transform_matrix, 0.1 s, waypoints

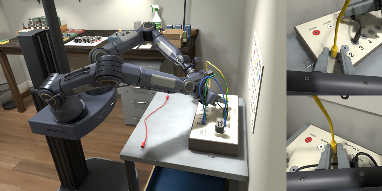R 752 31 940, 70 50 -52, 58 -82 0, 11. L 673 138 918, 66 -56 -50, -64 -77 1, 22. Base. Camera 763 -962 1492, -32 82 -47, 94 32 -9
right matrix: 0.422 0.579 0.697 0.752 0.296 -0.815 0.498 0.031 0.857 -0.004 -0.516 0.940; gripper: 0.011
left matrix: 0.385 -0.640 0.665 0.673 -0.312 -0.768 -0.559 0.138 0.869 0.008 -0.496 0.918; gripper: 0.022
base: 0.000 0.000 0.000

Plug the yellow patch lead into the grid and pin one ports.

right matrix: 0.414 0.574 0.707 0.753 0.292 -0.819 0.494 0.029 0.862 0.002 -0.507 0.932; gripper: 0.005
left matrix: 0.392 -0.643 0.658 0.673 -0.320 -0.766 -0.558 0.138 0.863 0.008 -0.506 0.919
